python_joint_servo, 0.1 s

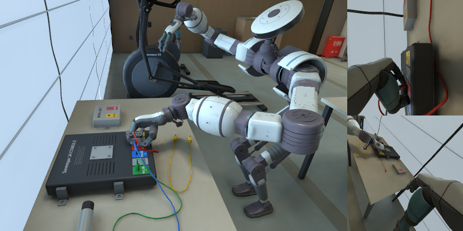R joints 126 82 -57 118 -80 81 -171, 602 -383 290, 0 0 -100, 87 50 0, 119, tips 21 -14 152, 30 130 154, 6 130 154. L joints 122 56 -94 107 16 -63 25, 902 333 73, 52 65 -55, -83 55 -13, 0, tips 23 -43 133, 27 -70 136, 9 -56 78. Torso joints 272. Base. Camera 947 1106 635, -22 -85 -48, -97 22 5
right.servo_j([2.196, 1.434, -1.002, 2.066, -1.396, 1.417, -2.980])
right.gripper.move(0.119)
right.move_thumb(0.021, -0.014, 0.152)
right.move_index(0.030, 0.130, 0.154)
right.move_middle(0.006, 0.130, 0.154)
left.servo_j([2.127, 0.970, -1.642, 1.871, 0.273, -1.104, 0.431])
left.gripper.move(0.000)
left.move_thumb(0.023, -0.043, 0.133)
left.move_index(0.027, -0.070, 0.136)
left.move_middle(0.009, -0.056, 0.078)
torso.move(0.272)
base.move(0.000, 0.000, 0.000)

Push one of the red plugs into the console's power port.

right.servo_j([2.196, 1.429, -1.003, 2.062, -1.399, 1.419, -2.979])
right.move_middle(0.006, 0.130, 0.155)
left.servo_j([2.120, 0.967, -1.649, 1.861, 0.266, -1.095, 0.438])
left.move_thumb(0.029, -0.065, 0.121)
left.move_index(0.032, -0.048, 0.121)
left.move_middle(0.009, -0.055, 0.079)
